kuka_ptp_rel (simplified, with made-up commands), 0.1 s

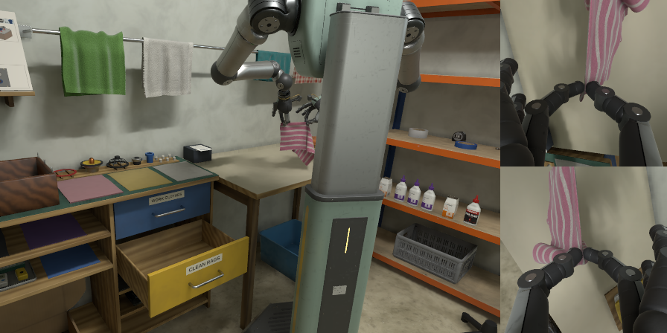R joints 43 42 -48 91 -63 -22 97, 618 -162 1028, 35 41 -84, 88 16 44, 0, tips 0 -10 144, 23 80 144, 0 6 146, -23 80 144. L joints 53 19 -68 92 -63 -51 141, 591 -25 1024, 46 -22 -86, -88 -18 -43, 0, tips 0 11 144, 23 -80 144, 0 -6 145, -23 -80 144. Torso joints 933. Base. Camera -992 514 1286, 93 -22 -29, -22 -97 6

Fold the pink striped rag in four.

; hold
